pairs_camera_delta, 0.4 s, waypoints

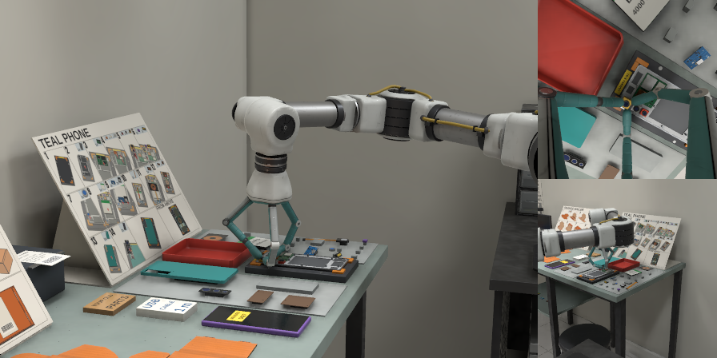R -8 176 1598, -5 96 29, 95 14 -29, 14, tips 0 -13 167, 13 7 168, -12 6 167. Base. Camera 476, 0 -98 -19

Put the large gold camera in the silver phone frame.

position x=+2 y=+2 z=-2 rotation rx=-3.9 ry=+0.4 rz=-2.0 grip=-14 thumb thumb_x=+0 thumb_y=+8 thumb_z=-4 index index_x=-10 index_y=-7 index_z=-5 middle middle_x=+10 middle_y=-6 middle_z=-6 | base forward=+0 left=+0 turn_left=+0.0
